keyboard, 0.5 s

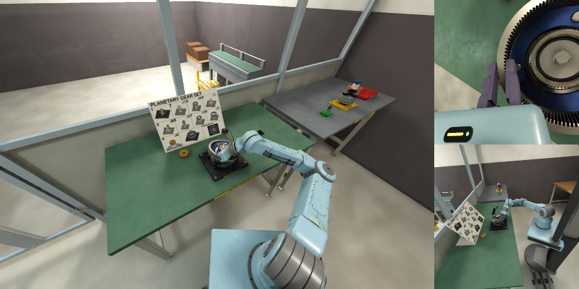R 5 550 466, -74 64 21, 48 29 82, 12. Base. Head 2 46. Camera 671, 0 72 70, 100 0 0

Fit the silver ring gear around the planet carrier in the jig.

> a3 f16 s5 i5 l3 x12
